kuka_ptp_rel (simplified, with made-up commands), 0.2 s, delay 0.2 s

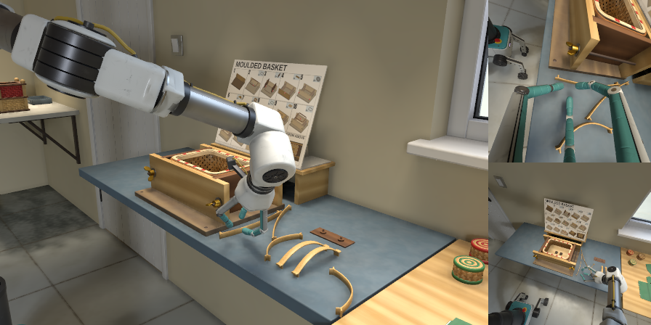R joints 20 78 -40 68 133 -65 -5, 451 -564 51, 32 60 -74, 87 -49 -2, 28, tips 0 -21 200, 18 10 199, -18 10 200. Torso joints 450. Base. Camera -231 -1215 483, 70 65 -28, 68 -73 0

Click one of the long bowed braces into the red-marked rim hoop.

PTP_REL {A1 9.75, A2 -7.18, A3 -4.54, A4 -0.78, A5 -17.90, A6 -5.99, A7 21.21}
GRIP(15.4)
SET_thumb({thumb_x 0.0, thumb_y 1.8, thumb_z -0.7})
SET_index({index_x -1.6, index_y -0.2, index_z -0.1})
SET_middle({middle_x 0.6, middle_y -0.2, middle_z -0.1})
